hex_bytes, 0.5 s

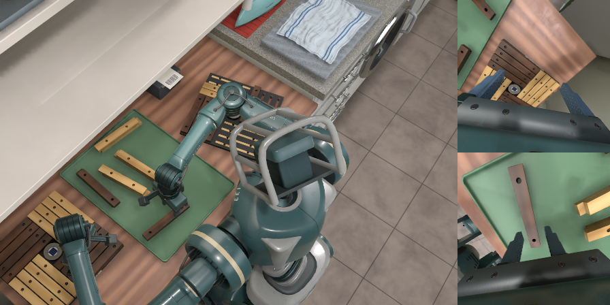R -90 1486 677, 0 100 1, -70 0 72, 42. L -299 1342 453, 0 100 0, -18 0 -98, 110. Base. Camera 2399, 5 86 51, 100 -6 0

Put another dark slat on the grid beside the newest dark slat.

9087B98A980180B8259DB800800800800800800000800800800
